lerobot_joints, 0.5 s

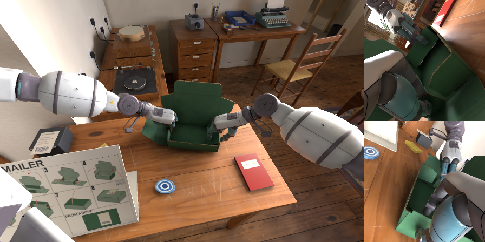R joints 88 27 -83 88 107 -56 -61, 638 102 837, -6 15 -99, -29 94 16, 14, tips 21 36 152, 22 87 155, 9 54 84. L joints 101 78 -113 114 -77 7 117, 614 330 827, 45 -3 -89, -34 92 -20, 0, tips 22 -47 152, 26 -63 155, 9 -56 78. Torso joints 478. Base. Head 29 48. Camera 185 37 1438, 58 32 -75, 48 -88 0
{"right_j1.pos": 87.5, "right_j2.pos": 27.2, "right_j3.pos": -83.1, "right_j4.pos": 87.8, "right_j5.pos": 107.5, "right_j6.pos": -56.1, "right_j7.pos": -61.4, "right_grip.pos": 12, "right_thumb_x.pos": 21.3, "right_thumb_y.pos": 36.1, "right_thumb_z.pos": 151.8, "right_index_x.pos": 22.3, "right_index_y.pos": 86.7, "right_index_z.pos": 155.0, "right_middle_x.pos": 8.8, "right_middle_y.pos": 54.1, "right_middle_z.pos": 83.9, "left_j1.pos": 101.3, "left_j2.pos": 77.9, "left_j3.pos": -113.0, "left_j4.pos": 113.6, "left_j5.pos": -77.0, "left_j6.pos": 7.1, "left_j7.pos": 116.9, "left_grip.pos": 0, "left_thumb_x.pos": 22.2, "left_thumb_y.pos": -46.5, "left_thumb_z.pos": 152.4, "left_index_x.pos": 26.0, "left_index_y.pos": -62.7, "left_index_z.pos": 154.6, "left_middle_x.pos": 8.9, "left_middle_y.pos": -56.2, "left_middle_z.pos": 78.2, "t1.pos": 478.0, "forward.pos": 0.0, "left.pos": 0.0, "turn_left.pos": 0.0, "pan.pos": 28.6, "tilt.pos": 48.5}

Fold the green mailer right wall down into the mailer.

{"right_j1.pos": 91.7, "right_j2.pos": 30.4, "right_j3.pos": -88.9, "right_j4.pos": 97.4, "right_j5.pos": 92.8, "right_j6.pos": -47.4, "right_j7.pos": -35.5, "right_grip.pos": 35, "right_thumb_x.pos": 21.4, "right_thumb_y.pos": 16.5, "right_thumb_z.pos": 153.1, "right_index_x.pos": 20.6, "right_index_y.pos": 105.6, "right_index_z.pos": 153.3, "right_middle_x.pos": 8.8, "right_middle_y.pos": 53.8, "right_middle_z.pos": 92.1, "left_j1.pos": 100.1, "left_j2.pos": 77.5, "left_j3.pos": -112.1, "left_j4.pos": 113.1, "left_j5.pos": -74.8, "left_j6.pos": 7.3, "left_j7.pos": 114.9, "left_grip.pos": 0, "left_thumb_x.pos": 33.9, "left_thumb_y.pos": -72.4, "left_thumb_z.pos": 142.3, "left_index_x.pos": 30.1, "left_index_y.pos": -36.0, "left_index_z.pos": 142.9, "left_middle_x.pos": 9.0, "left_middle_y.pos": -56.2, "left_middle_z.pos": 78.1, "t1.pos": 478.1, "forward.pos": -0.1, "left.pos": 0.0, "turn_left.pos": 0.0, "pan.pos": 28.4, "tilt.pos": 48.4}
